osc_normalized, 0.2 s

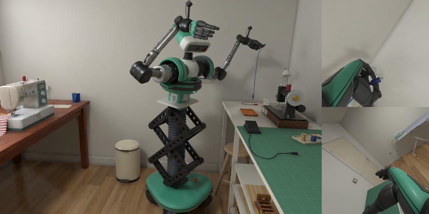R 425 -421 621, 94 27 -20, 26 -96 -9, 96, tips 15 -12 123, 21 106 124, 4 106 125, -13 107 122, -28 104 102. L 368 674 536, 89 23 -39, 25 -97 -1, 2, tips 18 -34 106, 18 -57 108, 6 -45 63, -10 -43 56, -22 -42 50. Base. Camera 949 -1546 555, -57 78 -25, 80 59 1

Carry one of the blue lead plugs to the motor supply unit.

[0.000, 0.000, 0.000, 0.000, 0.000, 0.000, -1.00, 0.000, 0.000, 0.000, 0.000, 0.000, 0.000, 0.000, 0.000, 0.000, 0.000, 0.000, 0.000, 0.000, 0.000, 0.000, 0.022, 0.022, -0.232, -0.020, 0.078, 0.014, 1.00, -0.008, 0.002, 0.002, 0.000, 0.000, 0.000, 0.000, 0.000, 0.000, 0.000, 0.000, 0.000, 0.000, 0.000, 0.000, 0.000, 0.000, 0.000]
